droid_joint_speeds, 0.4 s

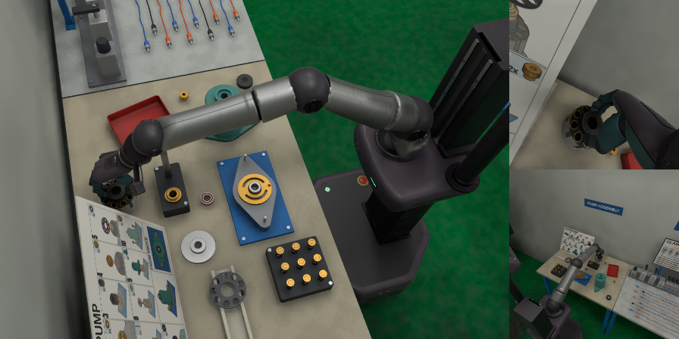R joints 4 59 4 42 -13 44 16, 819 -32 921, -1 0 -100, 98 -21 -1, 39, tips 15 19 124, 24 74 125, 5 73 125, -10 42 56, -22 42 51. Torso joints 595. Base. Camera 686 576 2022, -17 -46 -87, -96 28 4

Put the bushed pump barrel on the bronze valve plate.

[0.00, -0.04, 0.01, -0.06, 0.01, 0.09, -0.02, 0.75, 0.000, 0.000, 0.000, 0.000, 0.000, 0.000, 0.000, 0.000, 0.000, 0.000, 0.000, 0.000, 0.000, 0.000, 0.000, 0.001, 0.000, 0.000, 0.000]
